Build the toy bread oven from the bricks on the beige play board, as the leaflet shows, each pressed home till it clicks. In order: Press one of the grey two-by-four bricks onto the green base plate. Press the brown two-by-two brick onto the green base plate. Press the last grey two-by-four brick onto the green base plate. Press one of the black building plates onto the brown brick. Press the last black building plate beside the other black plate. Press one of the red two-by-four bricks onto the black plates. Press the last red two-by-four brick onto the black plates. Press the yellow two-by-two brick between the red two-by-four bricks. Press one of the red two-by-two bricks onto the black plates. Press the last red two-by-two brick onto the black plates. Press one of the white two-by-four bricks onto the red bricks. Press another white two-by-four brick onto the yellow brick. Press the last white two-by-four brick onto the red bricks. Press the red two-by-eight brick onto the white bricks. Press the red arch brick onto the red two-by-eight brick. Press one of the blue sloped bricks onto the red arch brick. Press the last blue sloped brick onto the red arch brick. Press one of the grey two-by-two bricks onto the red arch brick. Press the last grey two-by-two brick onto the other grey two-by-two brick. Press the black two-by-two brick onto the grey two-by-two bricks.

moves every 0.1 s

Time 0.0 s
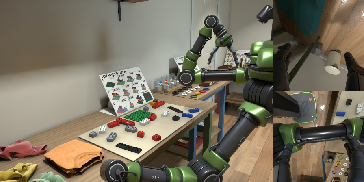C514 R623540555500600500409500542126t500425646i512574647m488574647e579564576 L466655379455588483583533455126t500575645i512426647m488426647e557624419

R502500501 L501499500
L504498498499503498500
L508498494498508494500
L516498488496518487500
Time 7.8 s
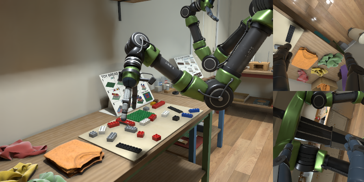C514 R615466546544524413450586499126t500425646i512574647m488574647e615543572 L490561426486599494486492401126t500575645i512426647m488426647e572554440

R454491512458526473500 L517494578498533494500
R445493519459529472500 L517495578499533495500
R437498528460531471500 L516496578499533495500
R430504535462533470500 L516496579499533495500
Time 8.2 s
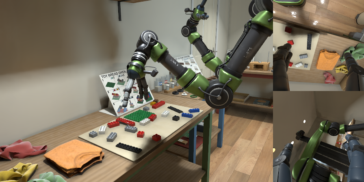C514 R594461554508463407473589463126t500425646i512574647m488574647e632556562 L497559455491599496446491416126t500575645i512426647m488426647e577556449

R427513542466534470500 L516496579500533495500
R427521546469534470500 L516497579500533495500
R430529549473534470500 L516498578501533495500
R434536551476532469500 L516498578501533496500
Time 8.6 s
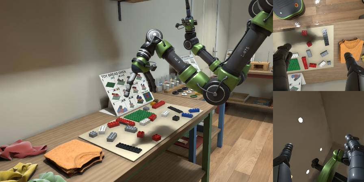C514 R569468571459439432482578440126t500425646i512574647m488574647e644562553 L503558481495600497418495443126t500575645i512426647m488426647e580555457

R439543552479531469500 L516499578502533496500
R443549552481530469500 L516501575502532496500
R448555551484529468500 L513503563502526497500
R453560550485528467500 L510503547502520498500
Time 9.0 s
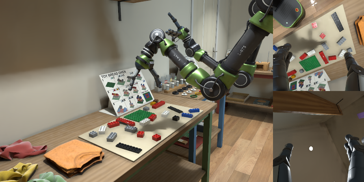C514 R552482588425445462485570430126t500425646i512574647m488574647e651564548 L508558503499600499404498471126t500575645i512426647m488426647e581553465

R459565549486527466500 L506503527
R465567547487526466500 L503501512501506499500
R472569543489525466500
R478569541490523465500
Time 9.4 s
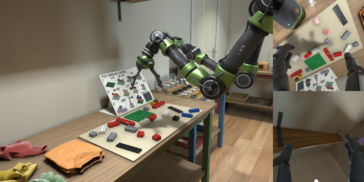C514 R539506606403475495488562423126t500425646i512574647m488574647e654564545 L510559510500600500402500481126t500575645i512426647m488426647e581553467

R485571539490523464500
R491574537489522462500
R499574532489521460500
R506572527489520459500
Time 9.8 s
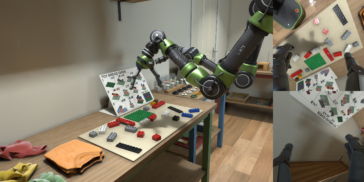C514 R536532620404518521492555417126t500425646i512574647m488574647e652564546 L510559510500600500402500481126t500575645i512426647m488426647e581553467

R513565519489519459500
R518558512488517459500
R522548505488515461500
R525540498487513463500
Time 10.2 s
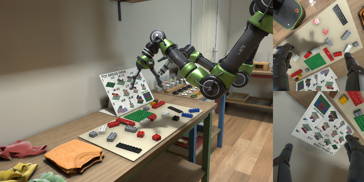C514 R542555625431565532499543410126t500425646i512574647m488574647e647563548 L510559510500600500402500481126t500575645i512426647m488426647e581553467

R526531492487511465500
R527523486486510467500
R527514480486508469500
R526506475485507471500
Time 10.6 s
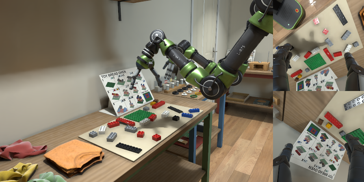C514 R550563622459587526501529404126t500425646i512574647m488574647e639561552 L510559510500600500402500481126t500575645i512426647m488426647e581553467

R524499470485506473500
R523493467484506475500
R521488464484505477500
R519484464485504480500
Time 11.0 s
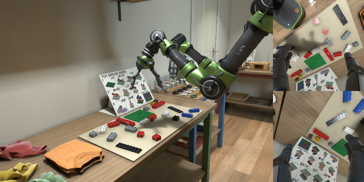C514 R559562609490599508500508400126t500425646i512574647m488574647e630557554 L510559510500600500402500481126t500575645i512426647m488426647e581553467

R514486472488503485500
R508491483
hold
hold
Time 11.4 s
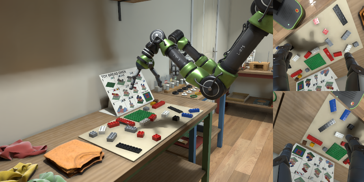C514 R562560603500600500498500400126t500425646i512574647m488574647e625555556 L510559510500600500402500481126t500575645i512426647m488426647e581553467

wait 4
R501499499 L501500498
hold
L501500498
hold
hold
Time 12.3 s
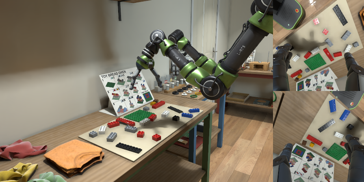C514 R562560603500600500498500400126t500425646i512574647m488574647e625555556 L510560510500600500402500481126t500575645i512426647m488426647e582553467

B502502498
B510508488
B521516474
B532525461
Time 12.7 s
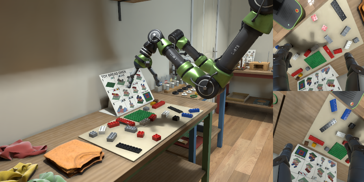C514 R562559607499600500493500400126t500425646i512574647m488574647e622555556 L505559516500600500401500486126t500575645i512426647m488426647e576553469

B540531452
B545533447
B543532448
B537528455
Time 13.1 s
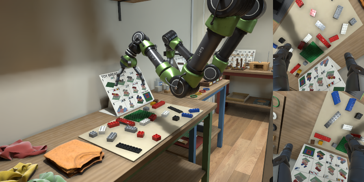C514 R557560616500600500477500403126t500425646i512574647m488574647e611554556 L487560535501600500400501502126t500575645i512426647m488426647e552553478

B528521466
B516512480
R506498499
hold
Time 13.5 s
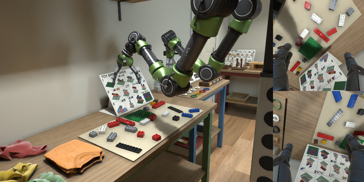C514 R558560619500600500472500404126t500425646i512574647m488574647e608555557 L484560542500600500400500507126t500575645i512426647m488426647e543553483

hold
hold
hold
hold
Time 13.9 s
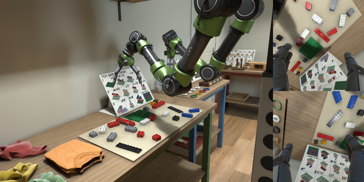C514 R559560619500600500472500404126t500425646i512574647m488574647e608555557 L485560542500600500400500507126t500575645i512426647m488426647e543553483

hold
hold
hold
R502499499
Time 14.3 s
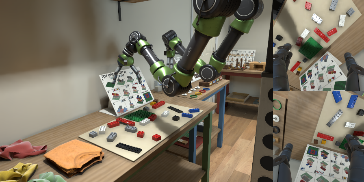C514 R559559619500600500473500404126t500425646i512574647m488574647e607555557 L485559542500600500400500507126t500575645i512426647m488426647e543553483

hold
hold
hold
R493504503500501500500t500507500i500493500m500493500 L499500494500501500500t500492500i500508500m500508500
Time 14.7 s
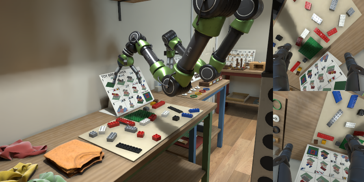C514 R559560619500600500472500404126t500425646i512574647m488574647e607555557 L485560542500600500400500507126t500575645i512426647m488426647e543553483

R485511507500503500500t500512500i500488500m500488500 L496501487t500488500i500512500m500512500
R473525514500506500500t500511500i500489500m500489500 L492506477500503500500t500489500i500511500m500511500
R463539519500508500500t500511499i500490499m500490499 L488513469500504500500t500489500i500511500m500511500
R459550521499508500500t500511500i500489500m500489500 L486518464500505500500t500489500i500511500m500511500
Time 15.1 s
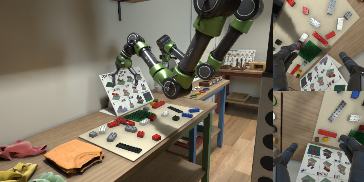C514 R550569625500600499466499406102t500440646i512559647m488559647e604552559 L481562535500600500401500510102t500560646i512441647m488441647e543555478

R459556521499508501500t500511500i500489500m500489500 L485521463500505499500t500489500i500511500m500511500
R462560519500508501500t500512500i500488500m500488500 L485522463500505499500t500489500i500511500m500511500
R467564517500507501500t500511500i500489500m500489500 L486523463500505500500t500489500i500511500m500511500
R472567514500506501500t500511500i500489500m500489500 L487525464500504500500t500489500i500511500m500511500
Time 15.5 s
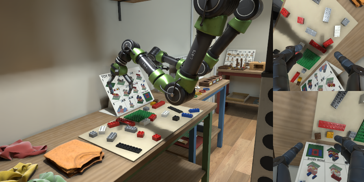C514 R537589632500600498458498409074t500454646i512545647m488545647e598547563 L476570523501600500401501516075t500547646i512454647m488454647e545558470

R479567511t500512500i500488500m500488500 L487526465500504500500t500489500i500511500m500511500
R486558507501503502500t500512500i500488500m500488500 L487528466500504500500t500489500i500512500m500512500
R493544503t500512500i500488500m500488500 L487529467500504500500i500507500m500507500
R498526501t500503499i500497499m500497499 L488530468500504500500t500493499i500505499m500505499
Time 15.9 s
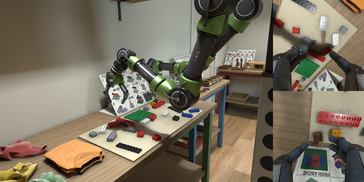C514 R533607635500600498455498411047t500467646i512532647m488532647e593543566 L470579512502600500402502521052t500535646i512466647m488466647e548561462

R500512499t500512497i500491498m500491498 L489531469500504500500t500497500i500503500m500503500
Rt500502500i500498500m500498500 L490533471500504500500t500494499i500505499m500505499
R501501499500500500500t500511498i500492499m500492499 L490535473500504500500t500486496i500512498m500512498
Rt500499501i500499501m500499501 L491537476500503500500t500497500i500502500m500502500
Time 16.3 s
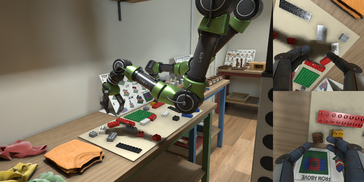C514 R532609634499600498455498411037t500473645i512528646m488528646e593543566 L467589504502600499403502525040t500528645i512471646m488471646e551563456

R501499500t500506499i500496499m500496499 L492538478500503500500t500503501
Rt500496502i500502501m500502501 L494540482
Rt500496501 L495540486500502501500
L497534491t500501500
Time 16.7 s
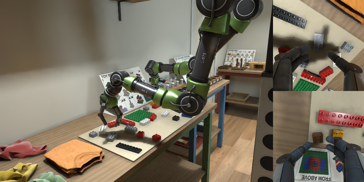C514 R532609635499600498455498411037t500473645i512527647m488527647e593543567 L464604497502600499404503528043t500531646i512471646m488471646e554564453

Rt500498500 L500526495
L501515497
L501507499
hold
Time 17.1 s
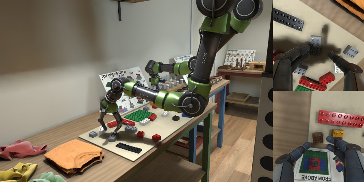C514 R532609635499600498455498411039t500471645i512527647m488527647e593543567 L463610497502600499404502528043t500531645i512471646m488471646e555564452

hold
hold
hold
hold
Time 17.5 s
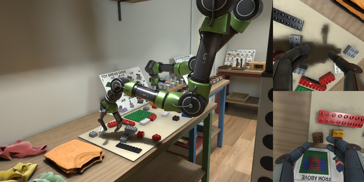C514 R532609635499600498455498411039t500471645i512527647m488527647e593543567 L463610497502600499404502528043t500531645i512471646m488471646e555564452

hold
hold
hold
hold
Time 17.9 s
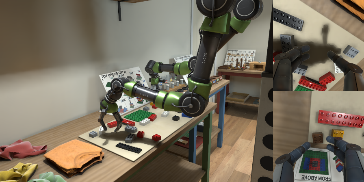C514 R532609635499600498455498411039t500471645i512527647m488527647e593543567 L463610497502600499404502528043t500531645i512471646m488471646e555564452

L507497506500502500500t500509500i500491500m500491500
L515495513500505500500t500516500i500484500m500484500
L528494525501510500500
L539495535501514500500
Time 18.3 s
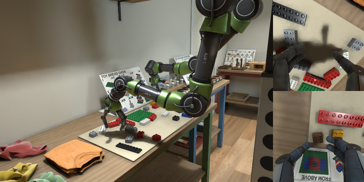C514 R532609635499600498455498411039t500471645i512527647m488527647e593543567 L467608500502600499406502533068t500543646i512458647m488458647e557564452

R502499500 L546498542501516500500
L547500543500517501500
L540504536500514500500
L530505527501511500500
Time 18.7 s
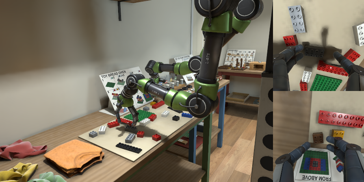C514 R533609635499600498455498411039t500471645i512527647m488527647e593543567 L484609515501600499414501551074t500546645i512455646m488455646e563565450

L518504516
L509502507
hold
hold
L501499500500500500500
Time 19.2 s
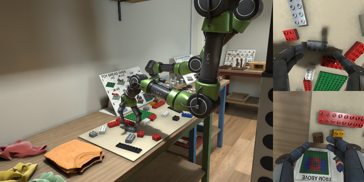C514 R533609635499600498455498411039t500471645i512527647m488527647e593543567 L487610517501600500416501554074t500546645i512455646m488455646e564565449

hold
hold
L502507497
L503514495
L503521495
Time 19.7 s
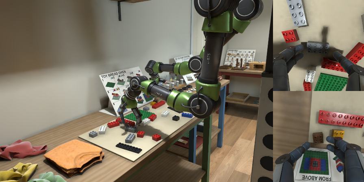C514 R533609635499600498455498411039t500471645i512527647m488527647e593543567 L487612517501600500416501554074t500546645i512455646m488455646e565565449

L502523497
L502520499
L501515499
L501509499
